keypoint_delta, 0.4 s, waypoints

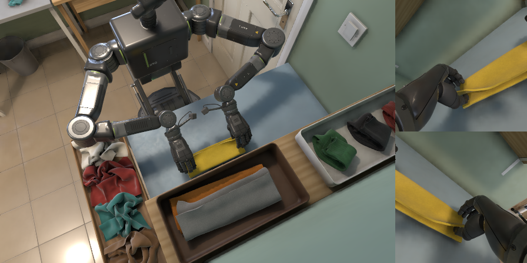R -61 1008 285, 15 94 -30, 41 -34 -85, 31, tips 15 24 124, 21 70 125, 4 69 125, -13 70 122, -27 72 110. L 142 1007 382, 15 94 -31, -41 34 85, 31, tips 15 -24 124, 21 -70 126, 4 -70 125, -13 -70 121, -27 -71 109. Base. Camera 1043, -3 92 40, 100 3 0

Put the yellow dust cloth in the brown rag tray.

R486486528496502509500502501t500500500i500500500m500500500r501500500l500500500 L487486527498499505495506511t500500500i500500500m500500500r500500501l500500500 B500500500
